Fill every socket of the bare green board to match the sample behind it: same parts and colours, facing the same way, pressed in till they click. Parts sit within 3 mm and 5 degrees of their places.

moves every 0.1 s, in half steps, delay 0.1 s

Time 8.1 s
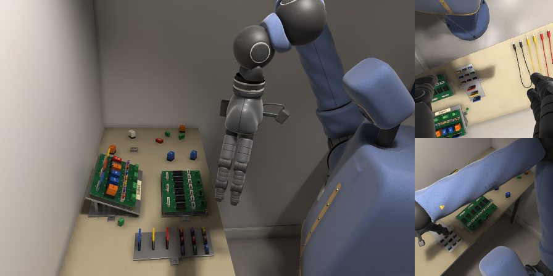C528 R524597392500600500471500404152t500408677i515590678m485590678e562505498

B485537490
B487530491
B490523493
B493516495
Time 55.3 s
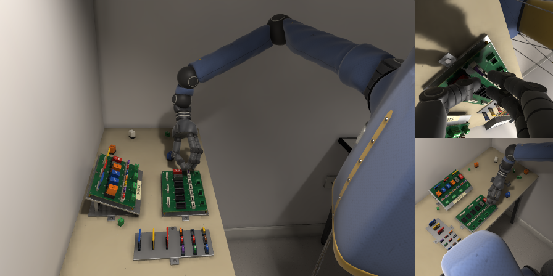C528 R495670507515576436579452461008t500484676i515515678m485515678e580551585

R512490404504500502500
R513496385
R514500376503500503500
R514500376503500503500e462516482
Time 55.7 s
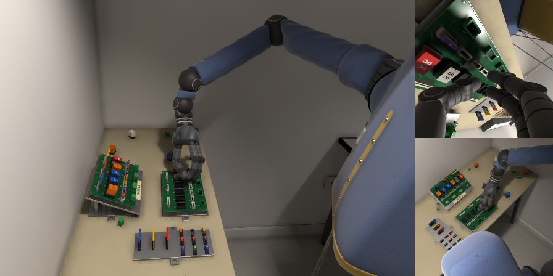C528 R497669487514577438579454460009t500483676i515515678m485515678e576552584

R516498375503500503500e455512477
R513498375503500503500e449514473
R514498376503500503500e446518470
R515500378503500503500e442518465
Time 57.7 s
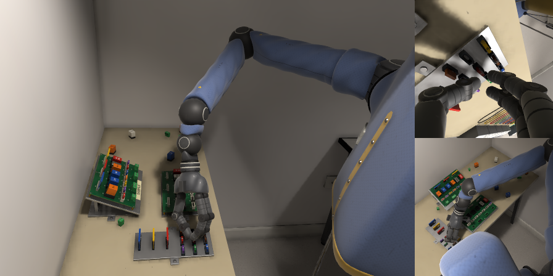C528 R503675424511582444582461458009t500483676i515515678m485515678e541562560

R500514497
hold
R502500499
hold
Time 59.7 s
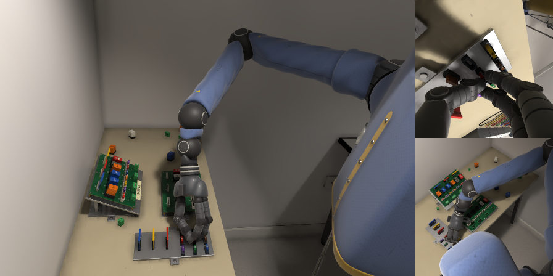C528 R503678424511582444582461458000t500492675i515510678m485504676e541564560

R500474497
R500460513
R498450538
R494456570e553462545
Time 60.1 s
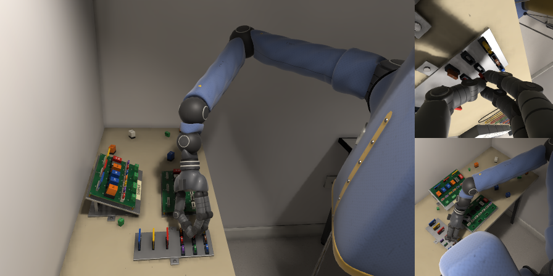C528 R503673426510582444582461458000t500492675i515510678m485504676e542561561

R492474600e568470553
R489490618500500500500e577482558
R490498623e576484554
R489498624e571484545
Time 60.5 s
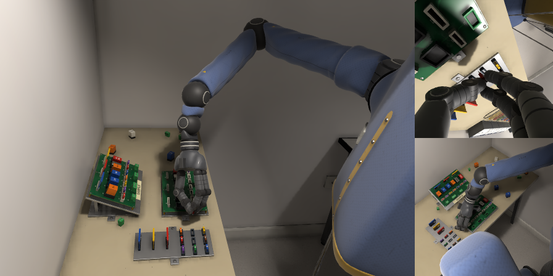C528 R501668447510582443582461458000t500492675i515510678m485504676e555555572

R487496622501500502500e568484537
R489496621
R489494621
R491496620
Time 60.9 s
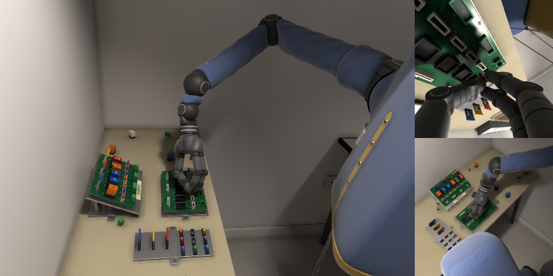C528 R499667473509582443582462458000t500492675i515510678m485504676e571552581

R489498618e544486521
R491502601e530484514
R493508576
R497510544
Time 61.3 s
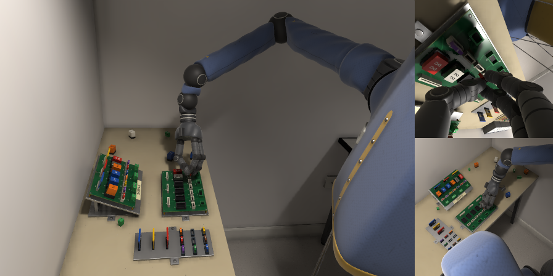C528 R497668496509581443582461458000t500492675i515510678m485504676e581549585

R498506517503500500500
hold
R500496497
hold
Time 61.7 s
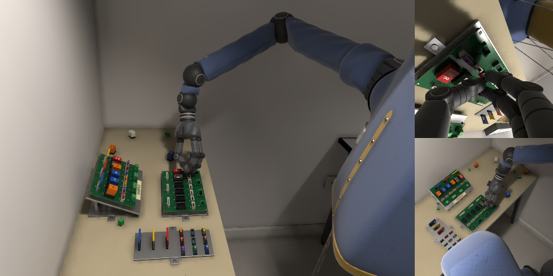C528 R496669500509582443582462458000t500492675i515510678m485504676e582549586

R502500499
R503508497
R503514497
R500516497
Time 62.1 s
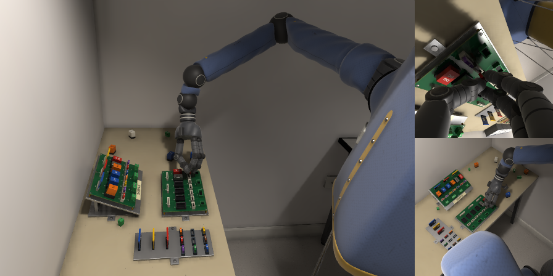C528 R497671501509582444582462458000t500492675i515510678m485504676e582549586

R500512497
hold
hold
Rt500507497i500490496
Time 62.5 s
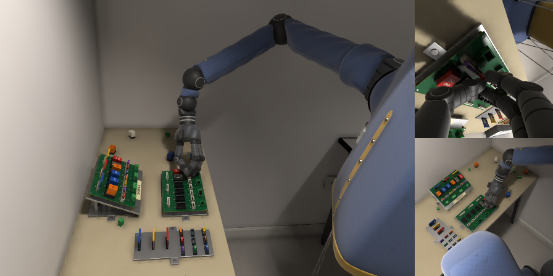C528 R496673501509582444582462458000t500493675i515510678m485505676e581551586

hold
R500500497t500513494i500485494m500491496
R497502497t500518491i500482492m500487494
R496502495i500481491
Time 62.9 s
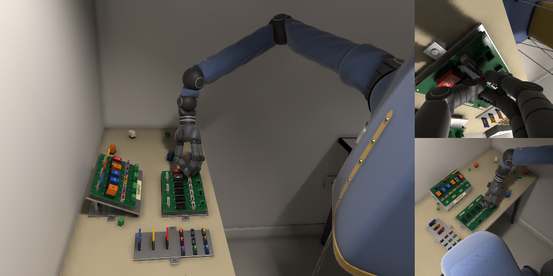C528 R496673501509582444582462458000t500493675i515510677m485504676e581551586

R496502495
Rt500517491
hold
Ri500480491
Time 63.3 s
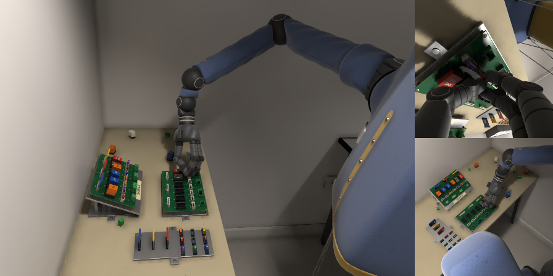C528 R496673500509582444582462458000t500494675i515510677m485503676e580551585

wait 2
R496504498496500501500
R496506498490500501500
R497508500486500499500
R497510500486500499500
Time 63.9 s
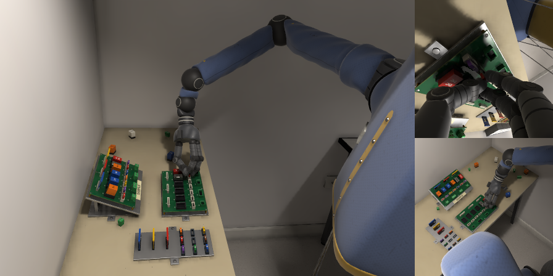C528 R495673500510580441582460459000t500494675i515510677m485503676e581552586

R499508498490500501500
R500506497
hold
hold
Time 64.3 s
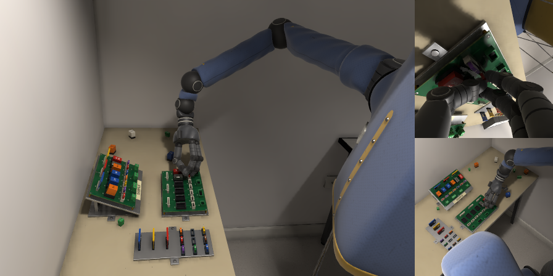C528 R495674501510576436582457462000t500494675i515510677m485503676e581555586

R500508497
R500510497500500500500
R499514496501500494500
R498514494501500489500
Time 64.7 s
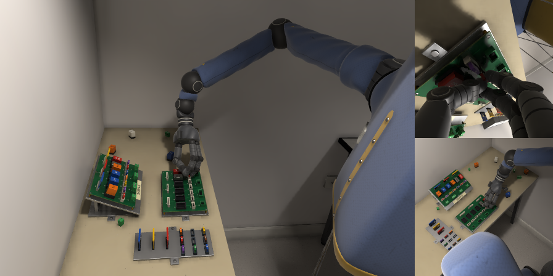C528 R495674501511576436582456462000t500494675i515510677m485503676e581555586

R499512493502500490500t500518490i500482492
hold
hold
hold
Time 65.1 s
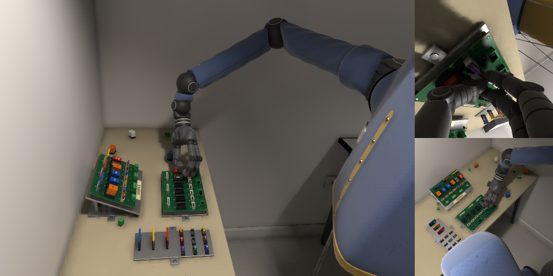C528 R495675501515575436579452462000t500495675i515511677m485504676e577555584

R503502495t500509496i500490497m500493497
R505498496t500501500i500499500m500499500
R505496496t500499500i500502500m500501500
R503494495t500497500i500503500m500503500
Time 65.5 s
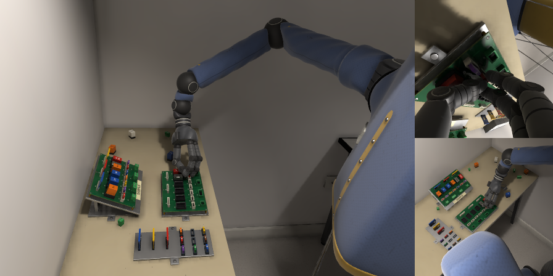C528 R495675501515576436579452462000t500494675i515512678m485505677e577555584

R503488495t500496500i500504500m500504500
R502480496t500497500m500503500
Rt500497500m500503500
R503492497t500496500i500499500m500504500
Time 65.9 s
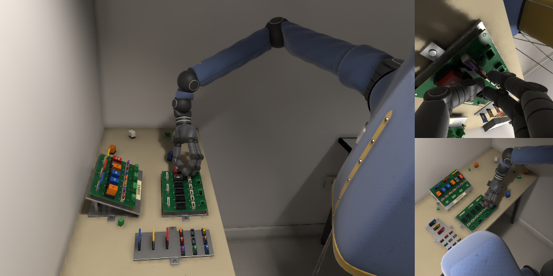C528 R495672501515576436579452462000t500490675i515515678m485508677e578554585

Rt500496501i500498500m500505501
Rt500496501
Rt500496501i500500501m500504501
R500492497e497492500
R502488493i500501500
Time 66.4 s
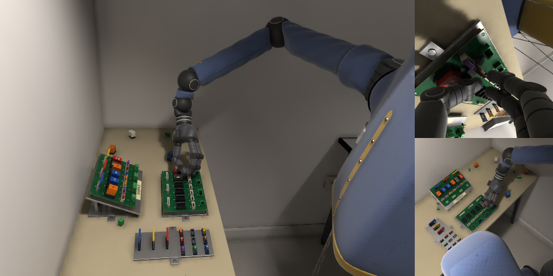C528 R495672501515576436579452462005t500485676i515514678m485513677e579554585

R505482475
R510482450501500502500
R517488418
R524494394504500502500
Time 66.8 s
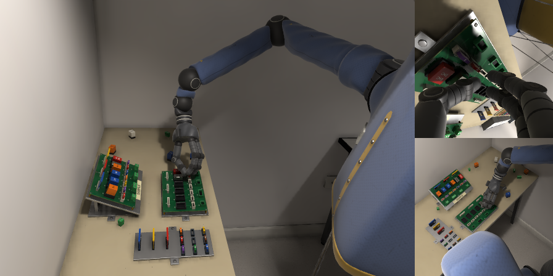C528 R496669496515576437579453462009t500484676i515515678m485515678e579552585

R525498380504500502500e470512489
R527500376503500503500e462510480
R527498376503500503500
R527500379503500503500
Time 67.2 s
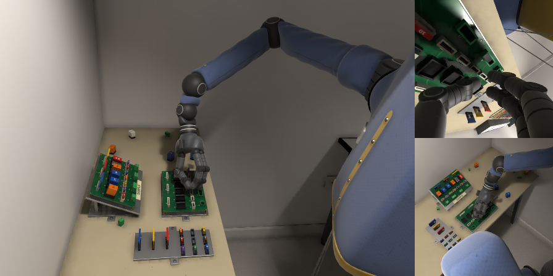C528 R501669473514578439580455461009t500484676i515515678m485515678e572554582

R527498379503500503500
R527500376503500503500e441516466
R527500376503500503500e434512459
R527500376503500503500e431514451
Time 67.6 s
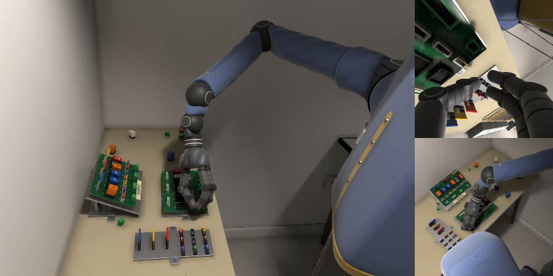C528 R506670448513580441581457459009t500484676i515515678m485515678e561557575

R528500380503500503500
R526502387503500503500
R521504410503500503500
R516510438
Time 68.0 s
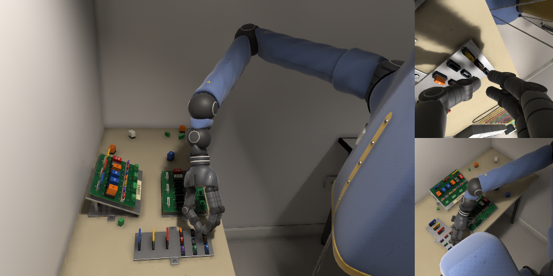C528 R511670424511582443582460459009t500484676i515515678m485515678e545560564

R508508470
R504502489
Re503498503
hold
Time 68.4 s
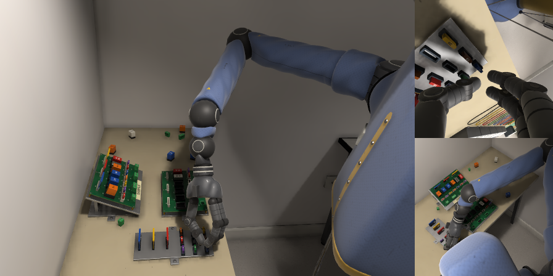C528 R513672416511582444582461458009t500484676i515515678m485515678e540563559

hold
R500510497
R502520499
R502526499
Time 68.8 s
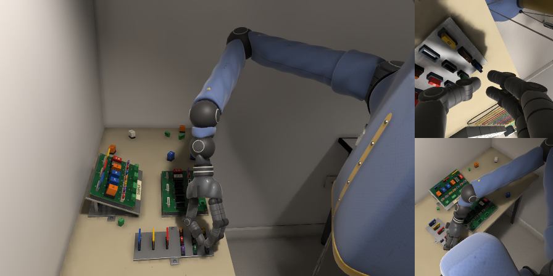C528 R513673416511582444582461458009t500484676i515515678m485515678e539563558

R502522499
R502514499
hold
hold
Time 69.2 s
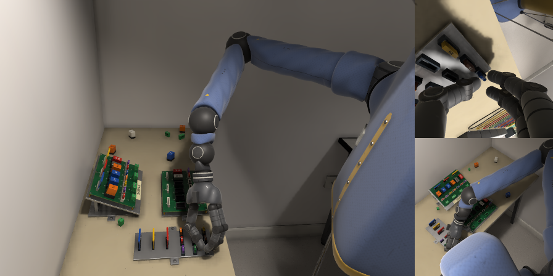C528 R513677416511582444582460459009t500484676i515515678m485515678e539567558

hold
R500498497t500505500i500495500m500496500
hold
hold
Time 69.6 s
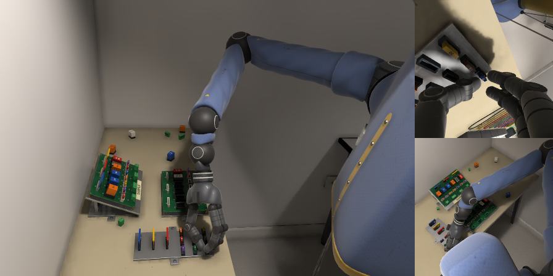C528 R513678416511582444582461458008t500484676i515514678m485514678e539567558

Rt500505500i500495500m500496500
Ri500496500m500496500
R500498497t500501500i500499500m500496500
Rt500503498i500497498m500499499
